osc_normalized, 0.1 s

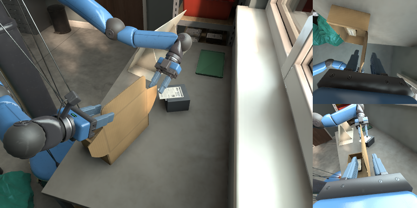R 675 -96 285, 1 90 -44, 100 -2 -2, 43. L 678 183 190, -3 -83 -56, 100 -2 -2, 37. Base. Camera 1038 -349 738, -40 59 -71, 83 56 0

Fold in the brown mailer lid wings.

[-0.005, 0.067, -0.008, -0.027, 0.001, 0.000, 0.14, -0.001, -0.042, -0.010, 0.000, 0.000, 0.000, 0.22, 0.000, 0.000, 0.000]
